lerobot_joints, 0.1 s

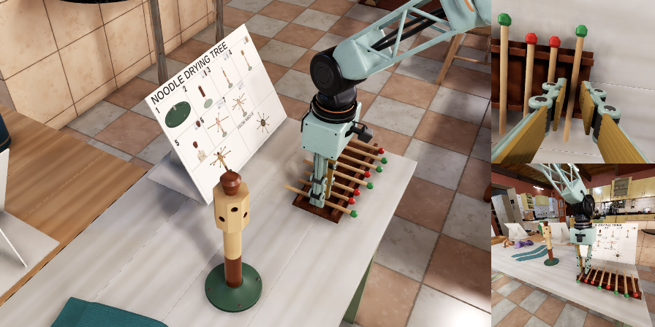R joints 23 59 76 0 45 -23, 901 -360 50, 0 0 -100, 0 100 0, 23. Torso joints 143. Camera 653 400 856, 38 -63 -67, -86 -51 0
{"j1.pos": 22.5, "j2.pos": 58.8, "j3.pos": 76.3, "j4.pos": 0.2, "j5.pos": 45.1, "j6.pos": -22.7, "grip.pos": 13, "t1.pos": 142.9}

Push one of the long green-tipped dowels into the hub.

{"j1.pos": 22.5, "j2.pos": 59.1, "j3.pos": 76.5, "j4.pos": 0.2, "j5.pos": 44.3, "j6.pos": -22.7, "grip.pos": 13, "t1.pos": 142.9}
